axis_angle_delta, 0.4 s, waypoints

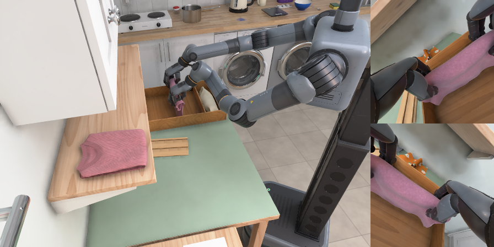R 778 -65 928, 7 9 -99, 80 59 11, 7, tips 18 35 123, 25 59 125, 6 57 124, -14 43 56. L 679 66 928, 11 3 -99, -80 -60 -11, 10, tips 17 -33 123, 25 -60 124, 6 -58 124, -14 -43 57. Base. Camera 128 1015 1699, 36 -68 -64, -90 -44 -5

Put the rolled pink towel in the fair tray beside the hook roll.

right position: 0.0 0.0 -0.6; rotation: -0.34 0.93 -0.12 0.5; gripper: 0.0; thumb: 0.0 1.2 -0.4; index: -0.1 -0.8 -0.3; middle: 0.0 -0.6 -0.3; ring: 0.0 0.0 0.0
left position: 0.0 0.0 -0.7; rotation: -0.30 0.95 0.00 0.6; gripper: 0.0; thumb: 0.1 -1.0 -0.3; index: 0.0 0.5 -0.2; middle: 0.0 0.6 -0.3; ring: 0.0 0.1 0.0
base: 0.0 0.0 0.0
